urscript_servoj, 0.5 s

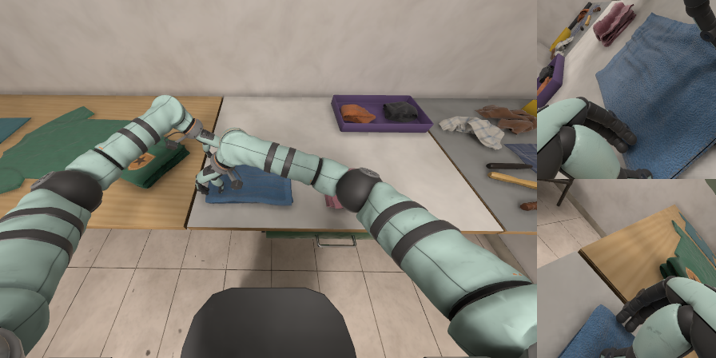R joints 75 9 -59 73 94 -73 -2, 452 173 852, 0 0 -100, -3 100 0, 29, tips 13 19 105, 18 60 105, 3 60 105. L joints 66 44 -45 64 126 -89 -40, 589 177 853, 0 0 -100, -3 100 0, 28, tips 12 -19 104, 17 -60 105, 3 -61 105. Torso joints 215. Base. Head 0 45. Camera 157 1 1327, 58 0 -81, 0 -100 0
servoj([1.3061, 0.1510, -1.0318, 1.2769, 1.6334, -1.2675, -0.0366]) # right
rq_move(164) # right
set_thumb([0.013, 0.019, 0.105]) # right
set_index([0.018, 0.060, 0.105]) # right
set_middle([0.003, 0.060, 0.105]) # right
servoj([1.1457, 0.7615, -0.7938, 1.1115, 2.1949, -1.5524, -0.6961]) # left
rq_move(165) # left
set_thumb([0.012, -0.019, 0.104]) # left
set_index([0.017, -0.060, 0.105]) # left
set_middle([0.003, -0.061, 0.105]) # left
set_torso([0.215])
set_base([0.000, 0.000, 0.0000])
set_head([-0.0012, 0.7868])

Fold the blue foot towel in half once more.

servoj([1.2800, 0.1399, -1.0406, 1.2547, 1.6112, -1.2430, -0.0685]) # right
rq_move(163) # right
set_thumb([0.013, 0.018, 0.104]) # right
set_index([0.018, 0.059, 0.105]) # right
servoj([1.1251, 0.7398, -0.7918, 1.0846, 2.1720, -1.5327, -0.7321]) # left
set_head([-0.0024, 0.7875])
